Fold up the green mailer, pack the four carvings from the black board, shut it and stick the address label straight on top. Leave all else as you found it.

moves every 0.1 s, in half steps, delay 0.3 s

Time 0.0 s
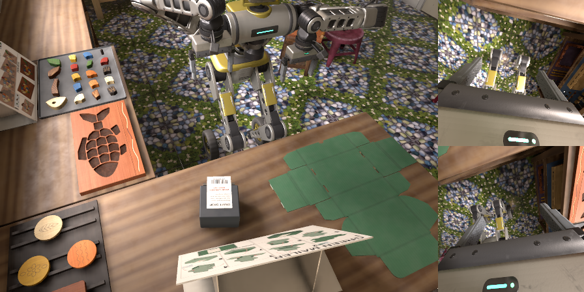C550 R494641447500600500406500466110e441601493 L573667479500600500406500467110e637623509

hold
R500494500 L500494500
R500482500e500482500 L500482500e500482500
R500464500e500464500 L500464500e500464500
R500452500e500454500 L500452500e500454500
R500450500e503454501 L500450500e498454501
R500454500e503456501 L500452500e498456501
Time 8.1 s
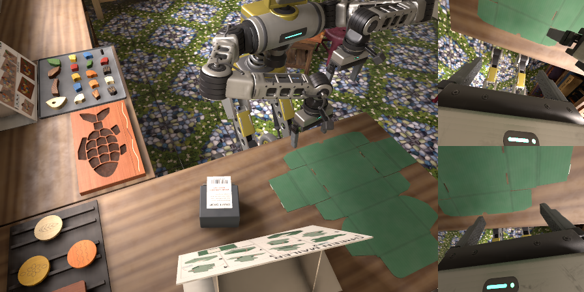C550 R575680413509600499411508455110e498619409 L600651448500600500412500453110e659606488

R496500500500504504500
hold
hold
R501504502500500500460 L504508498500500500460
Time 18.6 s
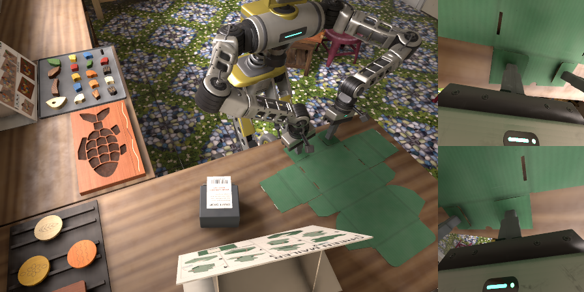C550 R574710422522597511416525453000e495630408 L606709440486597479415477452000e670643495

R483468507 L472476511
R494424501502498499500 L489432506500498504500
R499400487 L508406498
R500410470501500502500e489458509 L517412489501500502500
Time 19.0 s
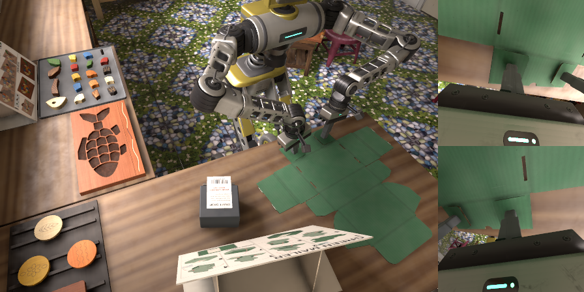C550 R570710423522597513418525449000e491630409 L601709441487597478418476449000e668644492

R504448434498500505500 L538444461504502498500
R509480397495498507500 L558474431507500496500
R512500377496500509500 L571494413511500494500
R511502371494500510500e551502488 L575500408510502492500
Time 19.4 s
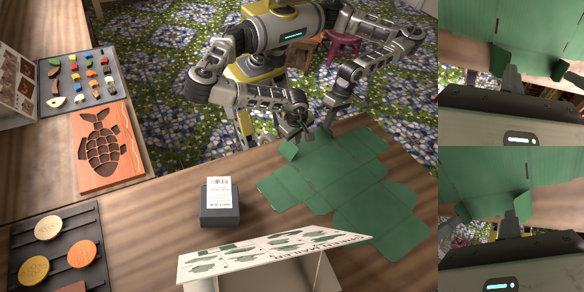C550 R569692420521597513418525448000e487623411 L601693441485596478418475448000e670636493

R511504371493500508500e558502489 L578502409510502492500
R511504371493500508500e568506490 L578504409510500492500
R508508374491500509500 L572510412509500491500
R507518384491500512500 L565518419509500491500
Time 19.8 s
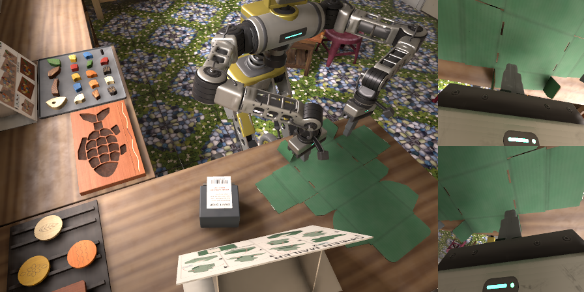C550 R571689395515598510417518447000e495622409 L615690424489598485417482447000e667633489

R496546413490500515500 L541546443514500488500
R483568445488500516500 L518568467516500487500
R485550472490500510500 L504550486510500490500
R495518491
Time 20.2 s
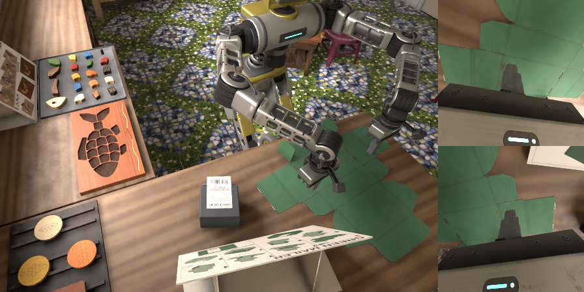C550 R573691369508600506416510447000e511625407 L631691405494600492416491446000e657634478

hold
R500502500
hold
hold
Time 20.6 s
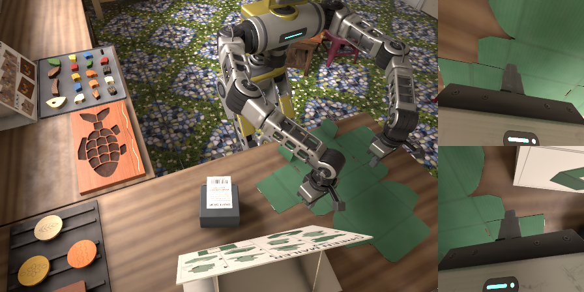C550 R571700361500600500416501446000e517630407 L633700401500600501416500446000e647638471

R498536501501502502500 L499538494498502501500
R496566502 L497570490498504501500
R498562501e514524501 L494568494
R503534501e510514501 L496542497
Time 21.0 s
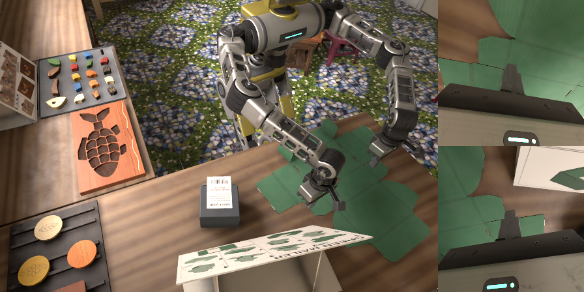C550 R571701361500600500416500447000e517630407 L633701401500600500416500446000e647638471

R512514505e506508503 L500520500
R518508508e508504502 L500522500
R518502508500500500500
R509500504
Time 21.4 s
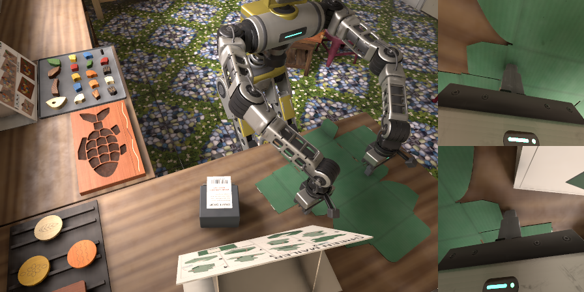C550 R571712362500600500415500447000e520636408 L633711399500600499415500447000e644644470

R508494502
R509484504503500496500
R512476505511500483500
R516472507523500467500
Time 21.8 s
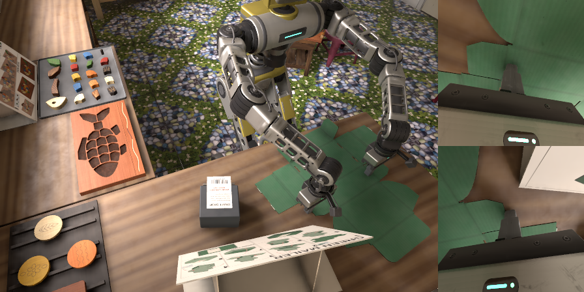C550 R573712363499600499415499448000e521636408 L633711399500600500415500447000e644643470

R519474510529500457500
R524474514530498451500
R529476516530498451500
R533482518528498455500
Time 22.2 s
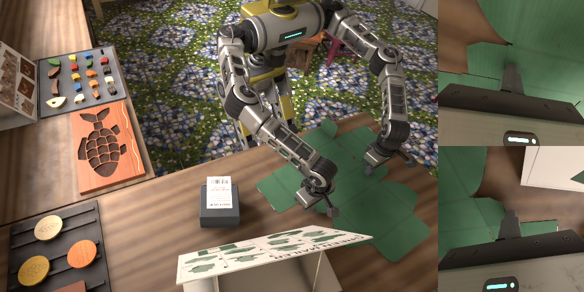C550 R574706364515598509416517449000e517636407 L633711399500600500415500447000e644643470

R538490523522500465500
R541498525515500478500e504514503
R543500524504500495500e510496501
R549506526493500513500e521484500
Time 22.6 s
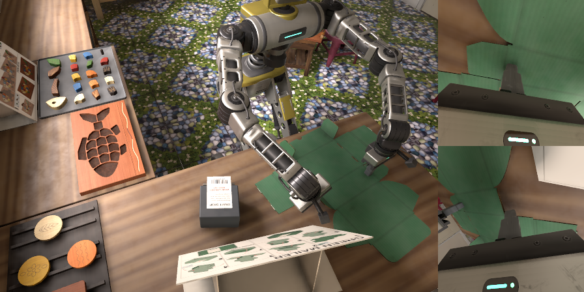C550 R580701367547583529429556456000e511643408 L633711399500600499415500447000e644643470

R554518532482500530500
R554530532475500541500
R547548527477500538500
R537558521482500526500 L504518503
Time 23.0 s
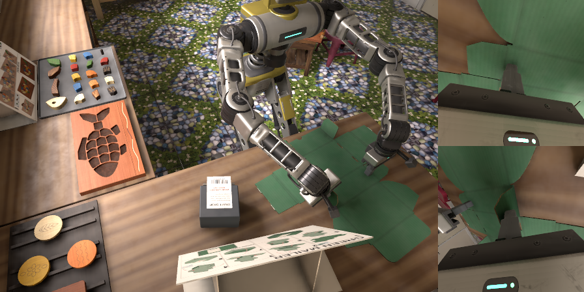C550 R588701373544585528427552455000e513642408 L633711399500600499415500447000e644643470

R519542510492500514500 L515500510
R502502499500500500510 L502502499
R500506500500500500505
hold
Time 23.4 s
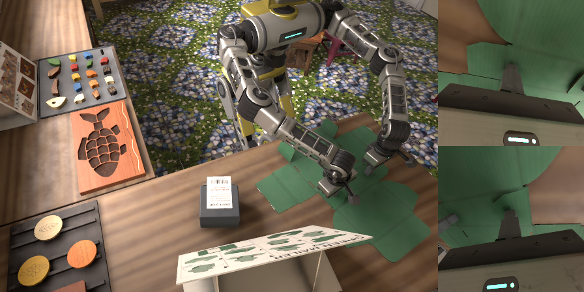C550 R597709378524596515418528450000e526639409 L633711400500600499415499448000e644643470

L499502498
hold
hold
R500508500499500503500 L499496498
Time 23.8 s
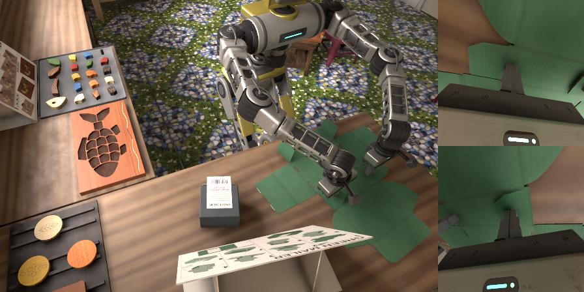C550 R597709378524596514418528450000e526639409 L633711399500600500415500447000e644643470

R503516501497498504500 L499484498
R503520501 L525482516
L565492539
R503518501501500502500 L593502556
L596504561501500502500
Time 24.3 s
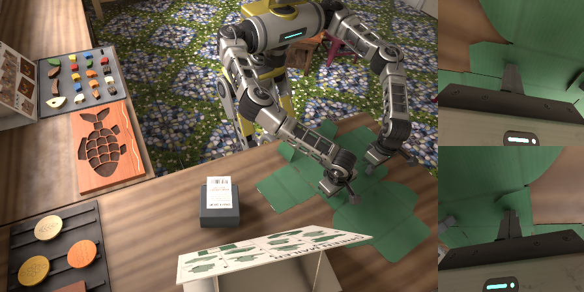C550 R597710378522597513418526449000e527639409 L633709400500600499415500448000e644643470

L570512544
L529526516
L496526497
L485514490
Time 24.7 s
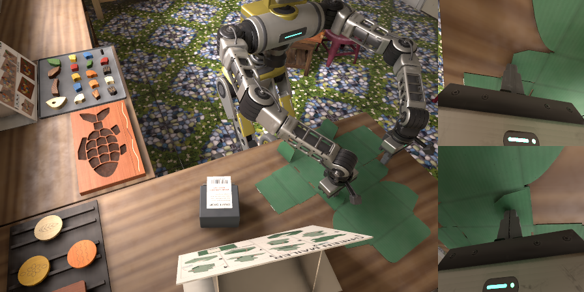C550 R597710378521597513418525449000e527639409 L652709412500600499415499447000e659641481

L483506486
L485504490
L492498493
L492490493
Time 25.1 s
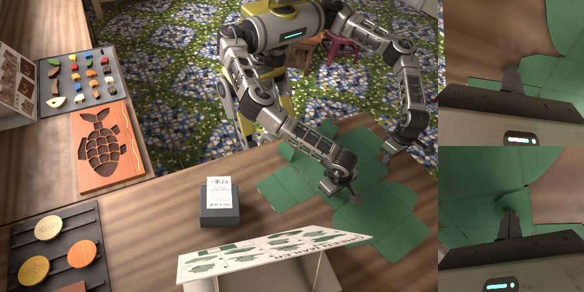C550 R597710378521597513418525449000e528639410 L651712412500600500415500447000e660643482

L489480492490500510500
L485474490473500522500
L482474487460498531500
L478472485452496538500
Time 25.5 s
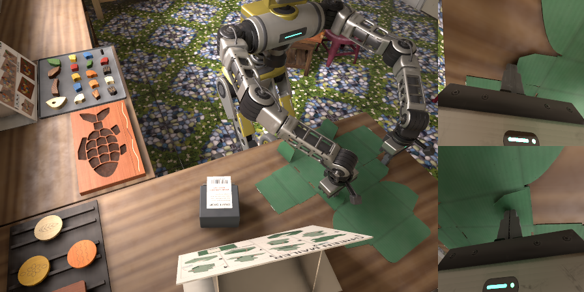C550 R597710378521597513418525449000e528639409 L651710411500600500415500447000e660642481

L470474482451494539500
L466478480454492537500
L463484479463492532500
L470488478473492522500
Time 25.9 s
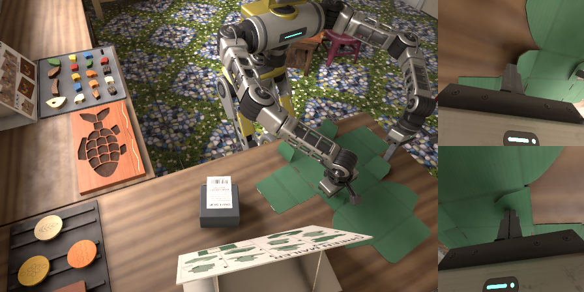C550 R597710377521597513417525449000e528639409 L649704410479593470420466450000e670644495

L463496475489498509500
L456502470507502496500
L449514466523506483500
L446526464536508471500
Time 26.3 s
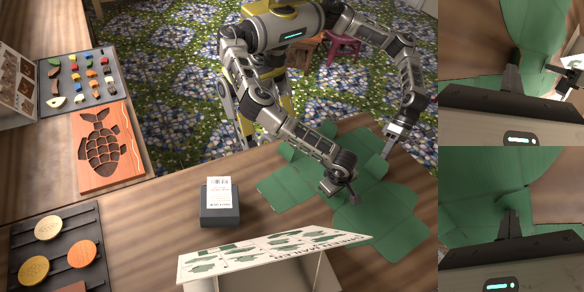C550 R597710377521597513418525449000e527639409 L642701406465578448432440458000e674650505

L451536470540508469500
L463540475532506475500
L477538483519504485500
L488532491508500493500
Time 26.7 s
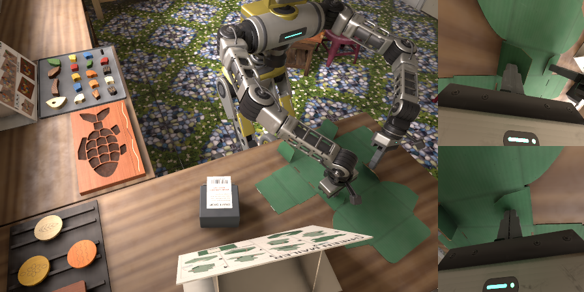C550 R597710377521597513418525449000e527639409 L631704399475590465422460452000e666647490

L495522496
L495520496
hold
hold
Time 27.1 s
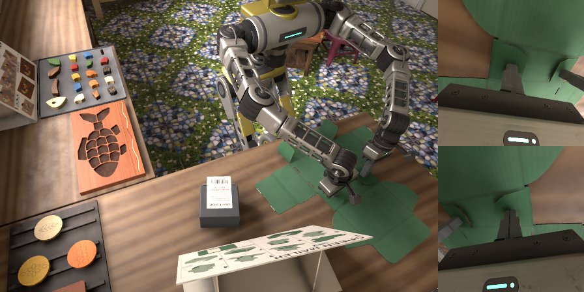C550 R597710377521597513418525449000e528639410 L627709396484596477418474449000e654646477

R504492503 L498494496
R501452502 L500452500
R497412499 L504412503
R494394497e484444495 L507396505e514472504
R488420523499500503500e470446496 L509428504503486501500e508454502
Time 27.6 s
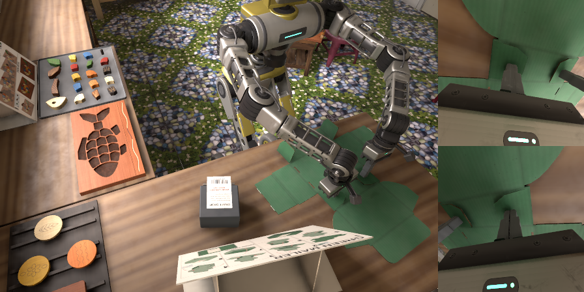C550 R597709378521597513418525449000e527639409 L627709396484596478418474449000e654646477

R479456564497500506500e447452495 L513470502508464502500
R470476594496500509500e439458497 L513490502510448501500
R469484604494500510500e450462500 L509502504513442502500
R474486606494500510500e465466503 L511502503513442502500
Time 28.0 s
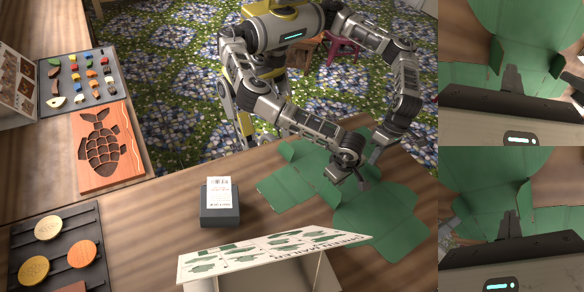C550 R595690381520597513417524449000e519626408 L628690397485596477422474442000e657635478

R481490606493500508500e485466506 L512500505513442502500
R496496608492500507500 L510500506512442500500
R509504607489500504500 L509500504512442500500
R520510606488500502500 L509500504513442502500
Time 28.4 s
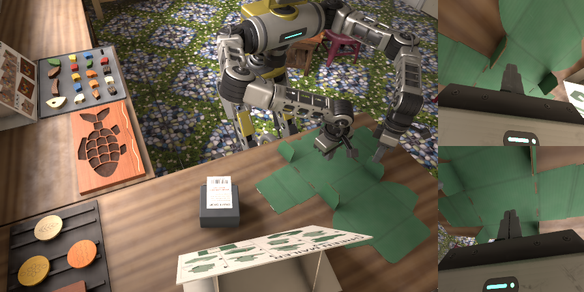C550 R590686401514599508416517448000e512620408 L630690397491598481450479416000e656633477

R525512607488500502500 L509500504511442503500
R527512606488500502500e578474521 L510500506510442501500
R527512606488500502500e586474528 L510500506512442500500
R527512606488502502500e593480536 L509498504513442502500
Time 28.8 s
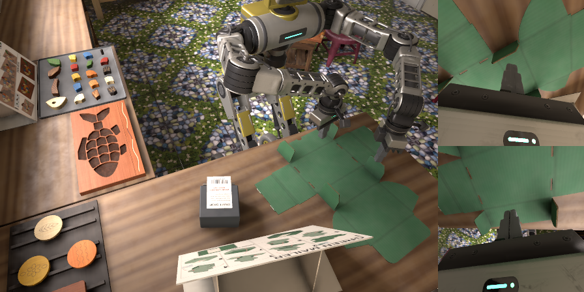C550 R591687424511599500416509447000e516614410 L632690398497599488491487401000e653632475

R527512606489502501500e596484545 L507500505513442502500
R520510582491500500500 L506500506510454501500
R508504539
L500500500500496500500
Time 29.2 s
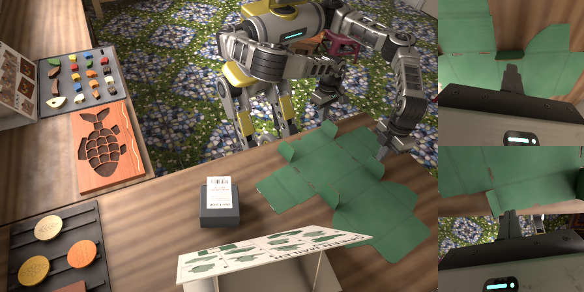C550 R597689447509599490415502447000e535609416 L634690399500600496534496406000e649631472

hold
R500502500500500500500 L502500499
hold
hold
